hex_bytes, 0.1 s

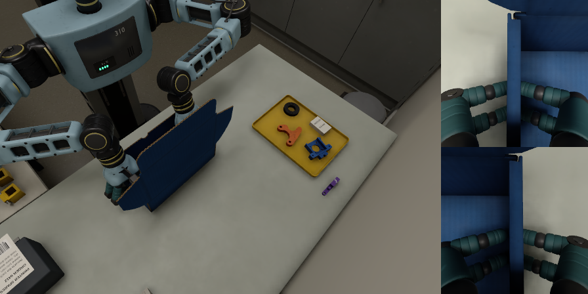R -191 730 273, 24 92 -31, -68 -6 -73, 10, tips 19 -16 107, 19 10 106, -19 9 106, -19 -17 106. L -24 730 447, 30 92 -27, -69 1 -73, 3, tips 19 9 107, 19 -10 108, -19 -10 107, -19 9 108. Base. Camera 739, 5 86 51, 100 -6 0

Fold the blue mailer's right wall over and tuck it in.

8077FF7F7800800800D868007E680D80084D81B80084E81A8007E480D800800800800800800FFF800800800800800800800800800800800800800800800
